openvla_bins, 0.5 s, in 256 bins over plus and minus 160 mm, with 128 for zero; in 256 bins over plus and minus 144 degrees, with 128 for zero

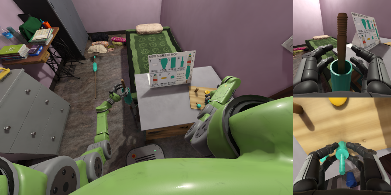R 531 38 846, 1 51 86, 93 32 -19, 18, tips 18 -16 146, 18 18 146, -18 18 146, -18 -18 146. L -193 -84 849, 53 -71 46, 85 45 -27, 45, tips 18 31 147, 18 -31 146, -18 -31 146, -18 31 146. Base. Camera 1601, 0 -51 -86

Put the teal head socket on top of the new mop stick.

128 128 128 128 128 128 17 128 130 128 128 124 128 128 127 128 128 131 128 128 128 128 128 128 128 92 128 128 128 128 128 128 128 128 128 128 128 128 128 128 128
